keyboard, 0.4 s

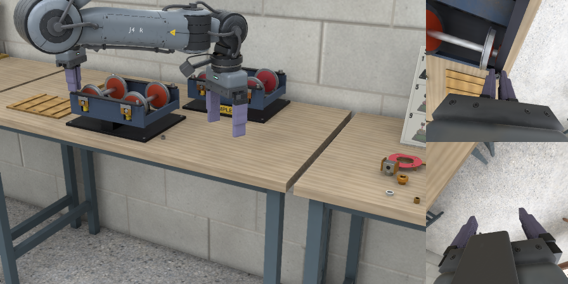R 27 428 1118, 0 100 0, 51 0 -86, 94. L -440 507 1652, 0 100 0, -37 0 -93, 12. Base. Camera 638, 0 39 92, 100 0 0

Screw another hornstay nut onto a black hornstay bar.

L> e13 z15
